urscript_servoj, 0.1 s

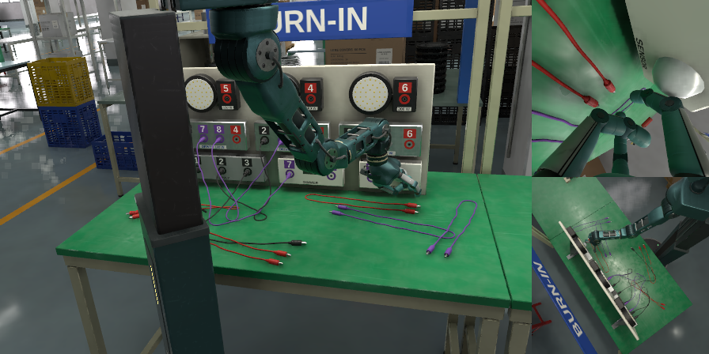R joints -24 31 66 -3 -93 38, 618 162 52, 69 -17 -71, 69 -17 71, 37, tips 0 30 106, 22 13 152, -22 12 153. Torso joints 711. Base. Camera -232 -895 676, 32 87 -39, 93 -37 -7
servoj([-0.4180, 0.5351, 1.1544, -0.0550, -1.6224, 0.6582])
rq_move(191)
set_thumb([0.000, 0.030, 0.106])
set_index([0.022, 0.013, 0.152])
set_middle([-0.022, 0.012, 0.153])
set_torso([0.711])
set_base([0.000, 0.000, 0.0000])

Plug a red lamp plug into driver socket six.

servoj([-0.4231, 0.5455, 1.1086, -0.0566, -1.5887, 0.6825])
set_index([0.022, 0.012, 0.153])
set_base([0.000, 0.000, 0.0001])
